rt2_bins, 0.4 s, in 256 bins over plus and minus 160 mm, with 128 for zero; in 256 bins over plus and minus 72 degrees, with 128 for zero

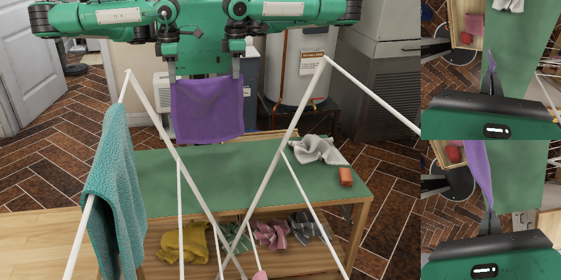R 463 -113 1134, 1 -2 -100, 100 -2 2, 4. L 466 92 1134, 0 0 -100, 100 -6 0, 4. Base. Camera 1498 -81 1531, -85 7 -53, 10 99 -4

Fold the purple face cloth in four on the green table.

0 128 128 128 128 129 128 255 128 128 128 128 128 128 255 128 128 128
